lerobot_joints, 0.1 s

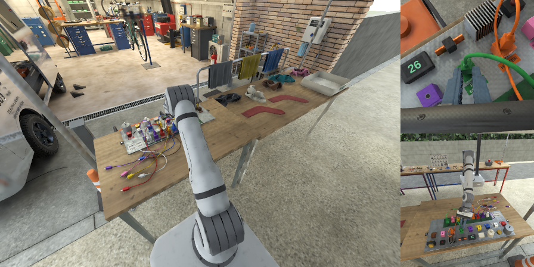R joints 13 55 74 -38 17 51, 824 -214 58, 53 -31 -79, -50 -87 0, 12. Torso joints 523. Base. Camera -7 105 708, 60 -39 -70, -54 -84 0
{"j1.pos": 12.7, "j2.pos": 55.2, "j3.pos": 74.1, "j4.pos": -38.1, "j5.pos": 17.5, "j6.pos": 50.5, "grip.pos": 11, "t1.pos": 522.7, "forward.pos": 0.0, "left.pos": 0.0, "turn_left.pos": 0.0}

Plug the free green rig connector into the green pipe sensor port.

{"j1.pos": 12.6, "j2.pos": 55.1, "j3.pos": 74.2, "j4.pos": -38.0, "j5.pos": 17.5, "j6.pos": 50.5, "grip.pos": 22, "t1.pos": 522.9, "forward.pos": 0.0, "left.pos": 0.0, "turn_left.pos": 0.0}
